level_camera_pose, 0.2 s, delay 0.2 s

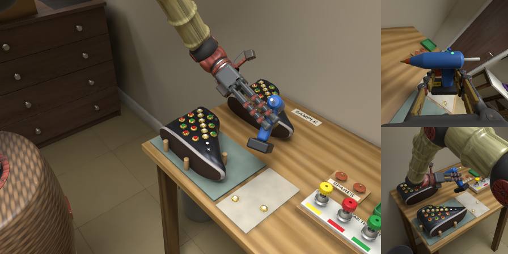R 204 511 661, 60 38 -70, -38 -63 -67, 46. Camera 694, 0 63 78, 100 0 0
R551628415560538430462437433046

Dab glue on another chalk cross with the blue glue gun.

R578636423567545441443481420043
